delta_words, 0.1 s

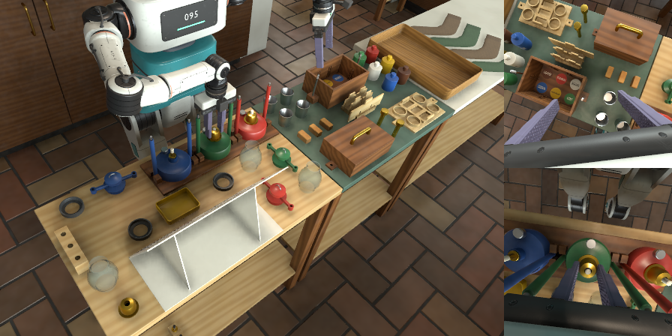R -31 975 986, 0 100 0, 77 0 64, 39. L 348 830 1272, 24 97 -9, -36 0 -93, 128. Base. Camera 1059, 8 76 65, 100 -10 0

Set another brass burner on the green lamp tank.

R down 6 tipaway 0 close 6 L right 0 B500500500
